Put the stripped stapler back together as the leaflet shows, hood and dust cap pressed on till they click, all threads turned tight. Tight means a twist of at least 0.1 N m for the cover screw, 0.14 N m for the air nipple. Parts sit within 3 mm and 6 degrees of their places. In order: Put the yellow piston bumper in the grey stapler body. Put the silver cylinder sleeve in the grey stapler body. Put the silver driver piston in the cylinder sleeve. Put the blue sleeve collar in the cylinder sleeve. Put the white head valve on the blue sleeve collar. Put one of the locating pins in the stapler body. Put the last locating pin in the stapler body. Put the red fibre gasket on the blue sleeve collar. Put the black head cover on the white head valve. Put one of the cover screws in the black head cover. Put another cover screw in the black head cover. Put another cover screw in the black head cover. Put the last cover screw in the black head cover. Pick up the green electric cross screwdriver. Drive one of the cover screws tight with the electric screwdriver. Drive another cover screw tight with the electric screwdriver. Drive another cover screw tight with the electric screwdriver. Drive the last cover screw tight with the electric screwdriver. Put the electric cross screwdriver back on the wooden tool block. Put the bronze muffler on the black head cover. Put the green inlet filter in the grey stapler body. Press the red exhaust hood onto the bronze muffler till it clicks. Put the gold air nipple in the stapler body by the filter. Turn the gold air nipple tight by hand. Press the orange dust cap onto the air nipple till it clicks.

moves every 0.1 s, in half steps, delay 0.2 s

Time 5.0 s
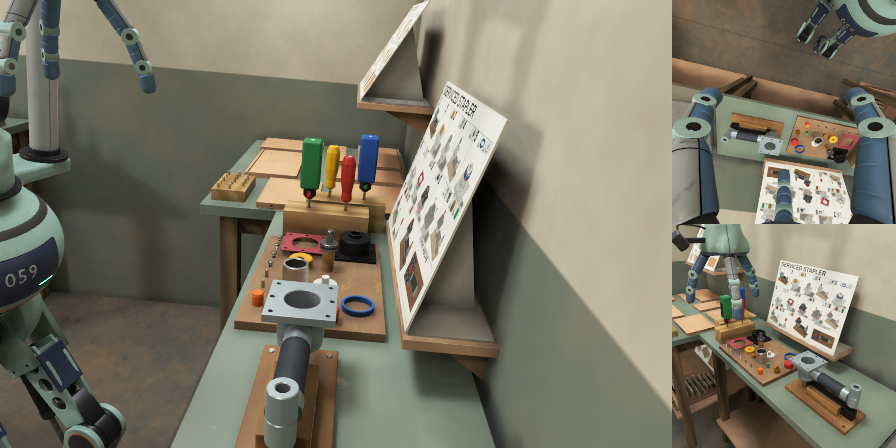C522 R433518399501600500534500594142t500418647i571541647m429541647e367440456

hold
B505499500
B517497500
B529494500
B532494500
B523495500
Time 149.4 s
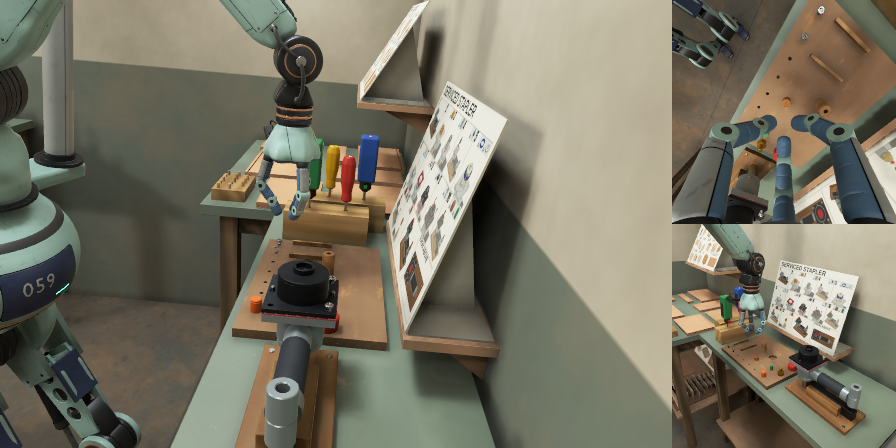C522 R491578464500600499600500501020t500482647i515509646m484509647e426458453

R483570576500506500500
R484566566501506499500
R488552545
R493534524503502500500
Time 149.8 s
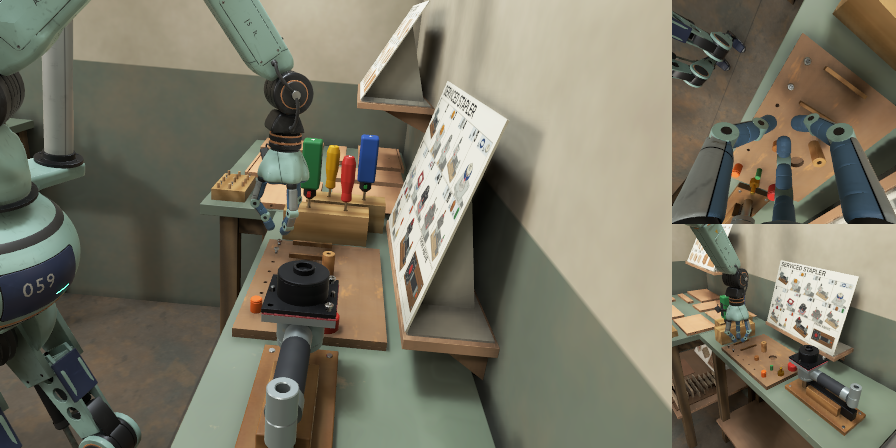C522 R487593483499600499600501496020t500482647i515509646m484509647e433465463

R496514510
R499502501
hold
hold
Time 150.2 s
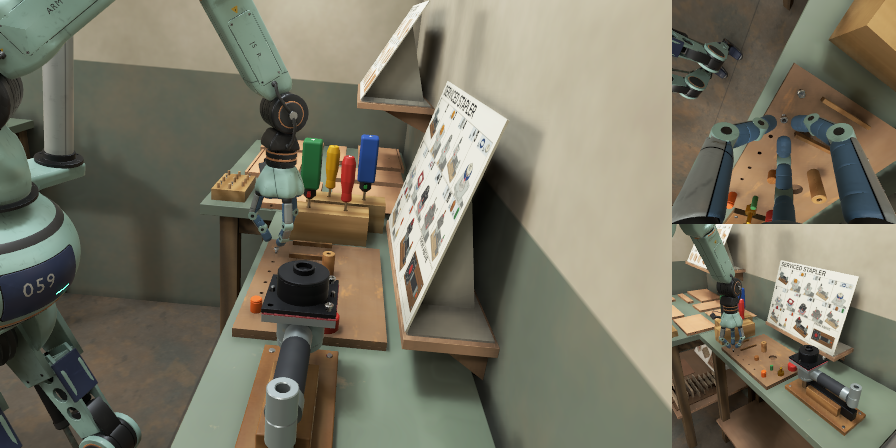C522 R485601489499600500600501494020t500482647i515509646m484509647e436469467

hold
R500506500
R500512500
R500518500
R500520500
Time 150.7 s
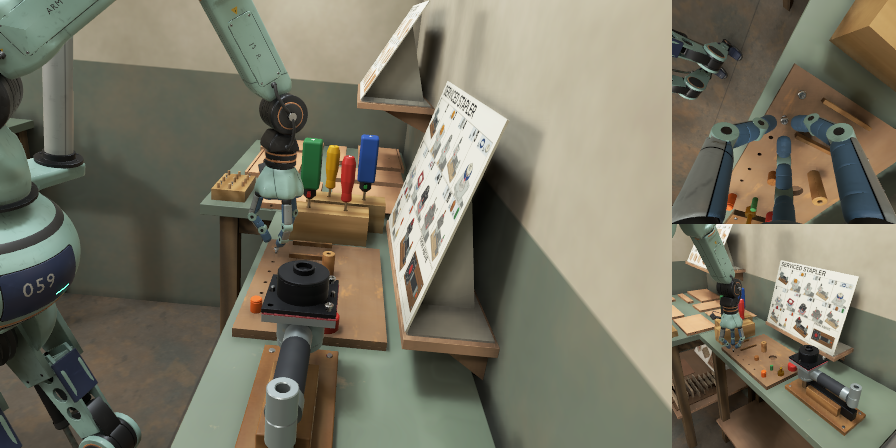C522 R485602489499600501600501495020t500482647i515509646m484509647e437469467

R500518500
R500514500
R500510500
hold
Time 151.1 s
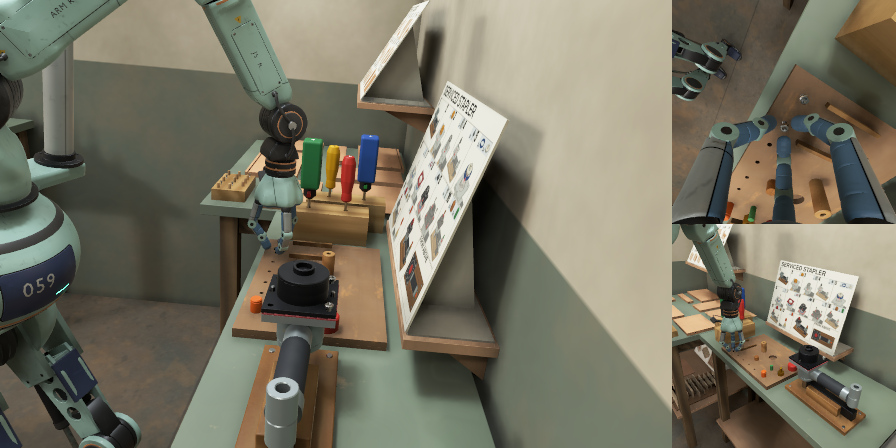C522 R485606489499600501600501495020t500482647i515509646m484509647e439472468

R500502500
Rt500505500i496497500m505498500
hold
Rt500505500i496497500m504497500
Rt500505500i496498500m505497500
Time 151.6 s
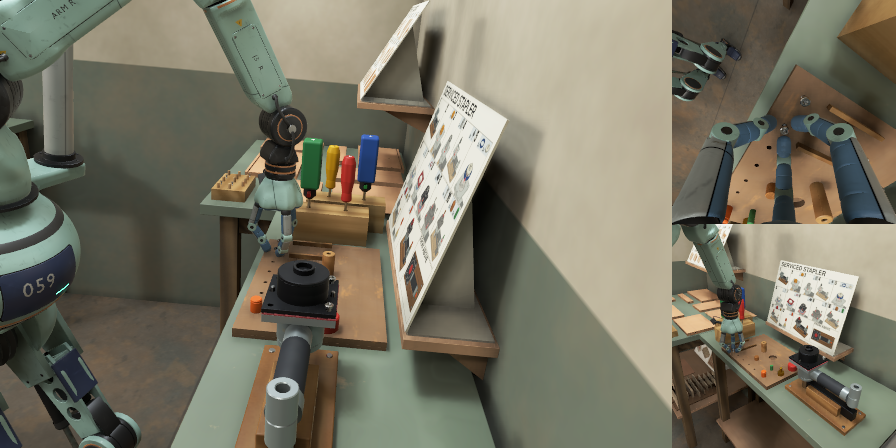C522 R485607489500600501600500495019t500483647i515509647m485509647e439473468

Rt500505500i496498500m504497500
Rt500503500i498499500m501500500
Rt500503498i495497497m505497497
Rt500506496i490494494m510494494
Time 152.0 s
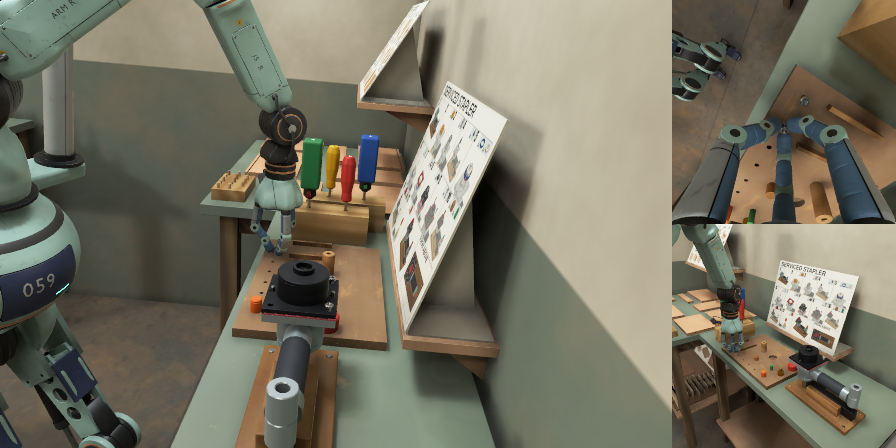C522 R485607489500600501600500495008t500489647i511506647m489506647e439473468

Rt500509495i487492492m513492492
Rt500509495i488493493
Rm512494493
hold
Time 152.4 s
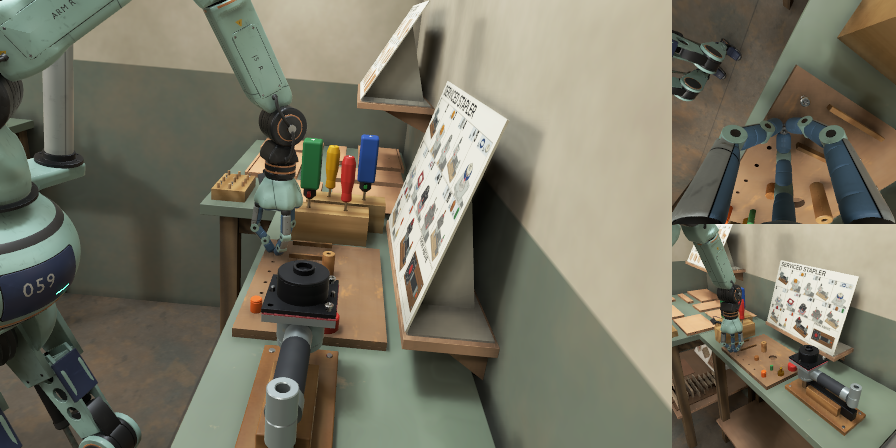C522 R485607489500600501600500495006t500489646i510505646m490505646e439473468

hold
R500474500
R501450496
R502444479500494500500
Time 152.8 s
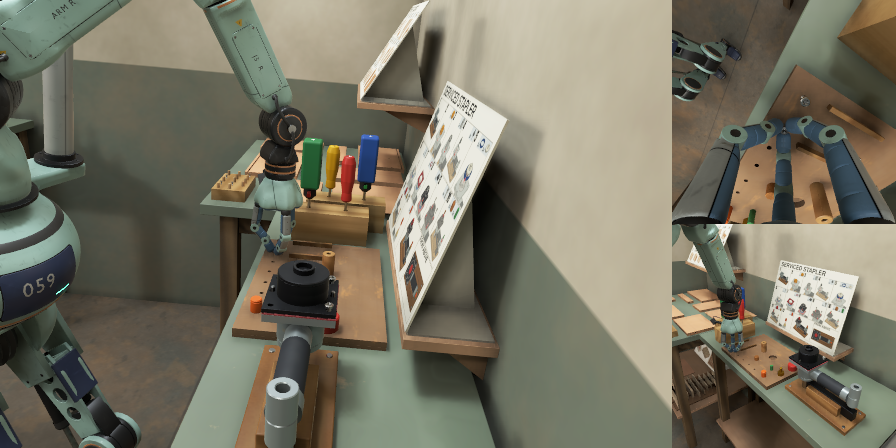C522 R485607489500600501600501495005t500490646i510505646m490505646e439473468

R503450455500488500500
R505448431500482500500
R507444414499480501500
R506446407499480501500
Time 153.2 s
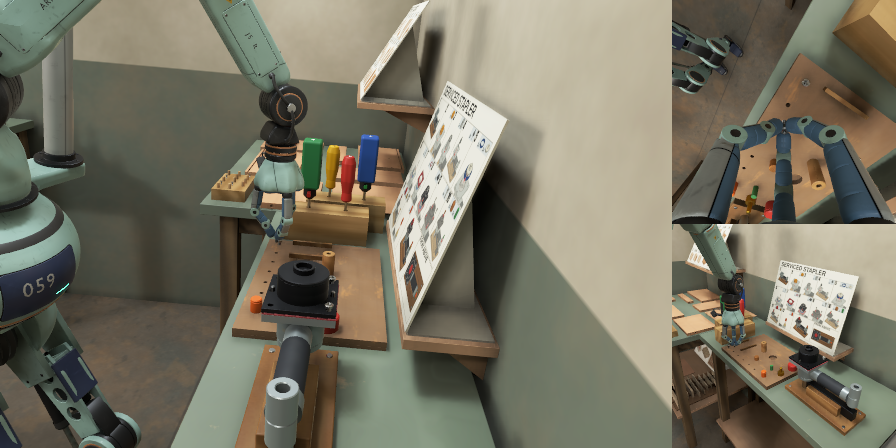C522 R485596484500600501600500499005t500490646i510505646m490505646e434466463

R506448404500478500500
R508450402500478500500
R508452400499478501500
R509456401499478501500
